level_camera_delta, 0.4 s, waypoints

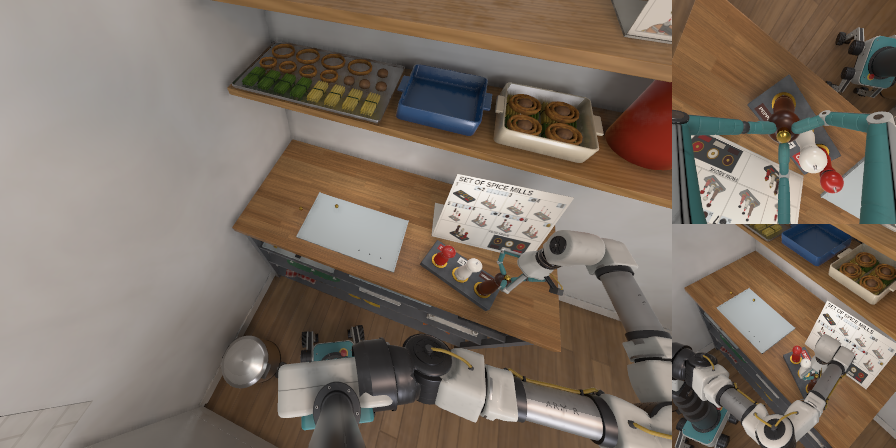R 576 841 240, 0 100 0, -97 0 26, 23, tips 0 -18 167, 16 9 167, -16 9 167. Base. Camera 1010, -1 87 49, 100 1 0

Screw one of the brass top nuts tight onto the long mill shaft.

R500500501500375500500t500500500i499500500m500501500
